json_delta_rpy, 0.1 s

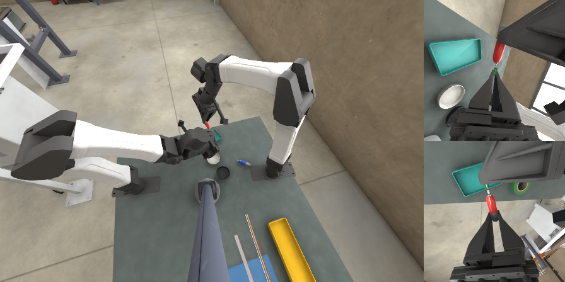R 293 -21 108, -1 36 -93, -49 81 32, 14. L 233 -47 96, 45 -69 -56, 15 -56 81, 4. Camera -95 -7 627, 48 -5 -88, -11 -99 0

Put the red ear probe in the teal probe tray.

{"right": {"grip": 0.13}, "left": {"position": {"x": 0.0, "y": -0.1, "z": -0.8}, "rotation": {"roll": 0.6, "pitch": 0.1, "yaw": 0.0}, "grip": 0.00}}
